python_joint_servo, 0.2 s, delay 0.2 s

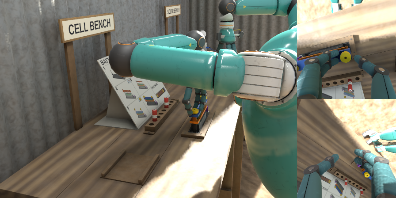R joints 131 103 -98 122 -68 91 76, 378 -342 1043, 0 0 -100, -85 53 0, 38, tips 0 -28 145, 12 27 146, -12 27 146. L joints 107 42 -70 121 -84 90 -169, 340 11 949, 0 -1 -100, 3 100 -1, 38, tips 0 28 145, 12 -27 147, -12 -27 146. Torso joints 437. Base. Camera -141 905 1322, 58 -76 -31, -80 -59 -4
right.servo_j([2.290, 1.792, -1.705, 2.125, -1.194, 1.590, 1.328])
right.gripper.move(0.038)
right.move_thumb(0.000, -0.028, 0.145)
right.move_index(0.012, 0.027, 0.146)
right.move_middle(-0.012, 0.027, 0.146)
left.servo_j([1.869, 0.730, -1.227, 2.120, -1.467, 1.576, -2.946])
left.gripper.move(0.038)
left.move_thumb(0.000, 0.028, 0.145)
left.move_index(0.012, -0.027, 0.147)
left.move_middle(-0.012, -0.027, 0.146)
torso.move(0.437)
base.move(0.000, 0.000, 0.000)

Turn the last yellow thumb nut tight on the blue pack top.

right.servo_j([2.292, 1.793, -1.704, 2.125, -1.193, 1.592, 1.328])
right.gripper.move(0.037)
right.move_thumb(0.000, -0.027, 0.145)
right.move_index(0.012, 0.028, 0.146)
left.servo_j([1.900, 0.741, -1.256, 2.129, -1.456, 1.545, -2.332])
left.move_thumb(0.000, 0.027, 0.145)
